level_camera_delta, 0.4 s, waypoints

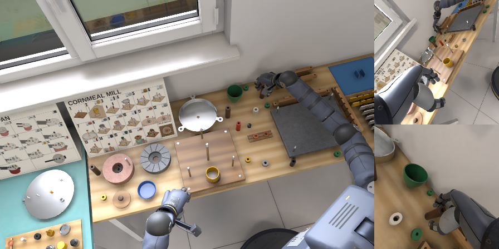R 245 1259 845, 0 100 0, -54 0 84, 36, tips 15 21 124, 24 72 126, 6 72 125, -10 40 66, -22 39 60. L -115 1095 267, 0 100 0, -30 0 -96, 45, tips 15 -17 124, 24 -76 125, 6 -77 125, -10 -40 66, -21 -39 60. Base. Camera 1307, -8 88 48, 100 9 0

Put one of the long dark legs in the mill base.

R501500499500500500487t500505500i500492500m500493500r499500500l501500500 L500500500500500500501t500500500i500500500m500500500r500500499l500500500
